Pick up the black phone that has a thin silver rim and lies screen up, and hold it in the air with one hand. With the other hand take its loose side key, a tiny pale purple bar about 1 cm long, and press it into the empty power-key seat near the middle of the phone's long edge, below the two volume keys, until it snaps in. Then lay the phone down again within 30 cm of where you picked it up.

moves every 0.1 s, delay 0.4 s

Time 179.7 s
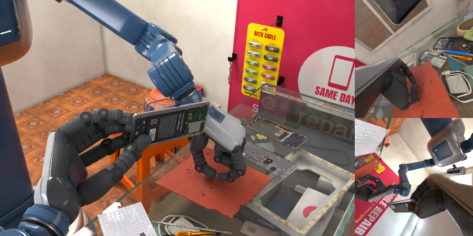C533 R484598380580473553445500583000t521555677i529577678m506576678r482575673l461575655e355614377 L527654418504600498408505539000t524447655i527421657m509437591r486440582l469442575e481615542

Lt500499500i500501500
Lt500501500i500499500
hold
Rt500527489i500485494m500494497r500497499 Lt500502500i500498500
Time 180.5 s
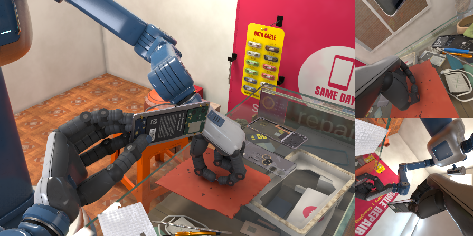C533 R484598380580473553445500583000t521555677i529577678m506576678r482575673l461575655e355614377 L527657418504600498408505539000t524448655i527421657m509437591r486440582l469442575e480616542

Lm500500503l500500502
L499499501500501500500m500500503r500500503l501500502
L499498501500504500500r500500503l501500502
L499497501500507500500m500500503l501500502
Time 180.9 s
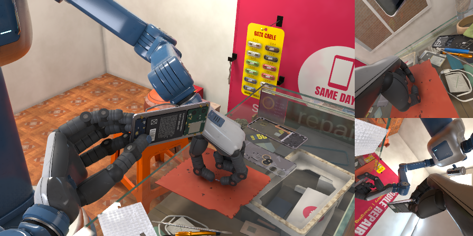C533 R484598380580473553445500583001t521555677i530577678m505576678r482575673l461575655e355614377 L527657418504600498408505539003t524451655i526416657m509438600r486440587l469443577e480616542

L499498501r500501502l500500502
L499500501m499500502l500500502
L499501501r500501501l500500502
L500501501m500500501r500501501l501500502
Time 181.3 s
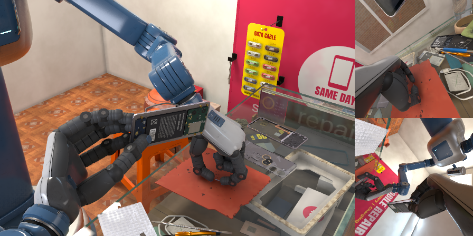C533 R484598380580473553445500583001t521555677i530577678m505576678r482575673l461575655e355614377 L527657418504600498410504543003t524451655i526416657m509438603r486441591l469443580e480616543

Lr500501501
Lr500501501l501501501
Li499500500l500501501
hold
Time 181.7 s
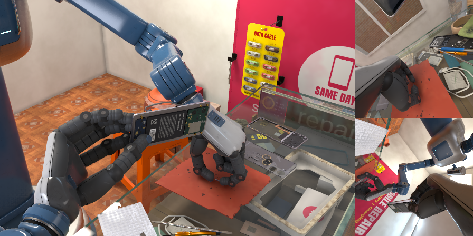C533 R484598380580473553445500583001t521555677i530577678m505576678r482575673l461575655e355614377 L527657418504600498411504545003t524451655i526416657m509438605r486442593l469443583e480616544

hold
Lt500496500i500503500l501500501
Lt500495500i500505500
Li501505500
Lt500496500i501505500
L498500502500501500500t500497500i501505500
Lt500501500i499500500
L499501502t500499498i500502498m500500499r500500499l500500499
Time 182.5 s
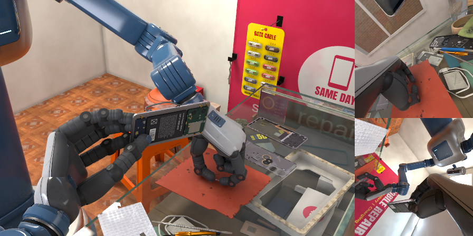C533 R484598380580473553445500583001t521555677i530577678m505576678r482575673l461575655e355614377 L527657418504600498411504545000t524448655i526418657m509438605r486443594l470444585e480616544

Lt501497498i501503498m500501495r500500496l500500496
Ll501500496
Lm500500495r500500496l501499496
L499500501i500504499m500500495r500500496l501499496
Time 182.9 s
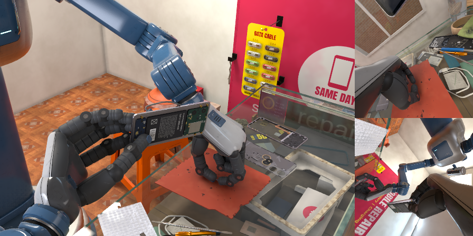C533 R484598380580473553445501583001t521555677i530577678m505576678r482575673l461575655e355614377 L527657418504600498411505546000t524446655i526421657m509438605r486443594l470444585e480616544

Lr500499496
Lm500500496r500499496l500499497
Lm500499496r500499496l500499497
hold
